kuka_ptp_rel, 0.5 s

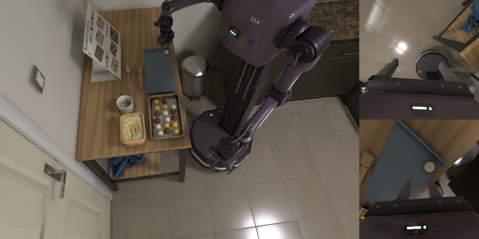R joints -53 23 47 95 -64 -33 114, 104 -530 888, 6 -1 -100, -99 -14 -6, 44. L joints -5 -1 6 96 -18 -92 12, 423 240 911, 0 0 -100, 0 -100 0, 110. Torso joints 931. Base. Camera 824 379 2014, -33 -36 -87, -74 68 1

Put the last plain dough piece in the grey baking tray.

R: PTP_REL {A1 1.54, A2 2.89, A3 0.99, A4 -8.87, A5 -1.06, A6 1.07, A7 -2.44}
L: PTP_REL {A1 -0.02, A2 -0.08, A3 0.22, A4 0.04, A5 -0.07, A6 0.00, A7 -0.16}
